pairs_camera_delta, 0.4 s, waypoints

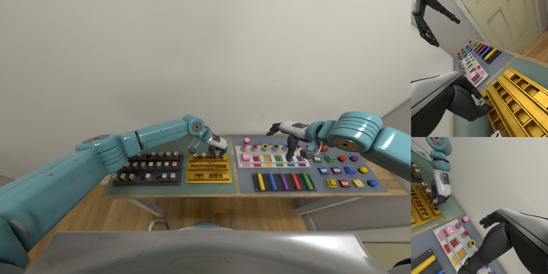R 272 31 508, 1 60 80, -29 -76 58, 96, tips 15 -12 123, 21 106 124, 4 106 125. L 57 82 655, 0 60 80, -100 1 0, 3, tips 15 -34 124, 16 -59 125, 6 -45 63. Base. Head 0 53. Camera 624, 0 -61 -80

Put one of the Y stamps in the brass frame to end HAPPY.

L: position x=+0 y=+1 z=+1 grip=-3 thumb thumb_x=+2 thumb_y=-13 thumb_z=-4 index index_x=+2 index_y=+13 index_z=-5 middle middle_x=+0 middle_y=+0 middle_z=+0
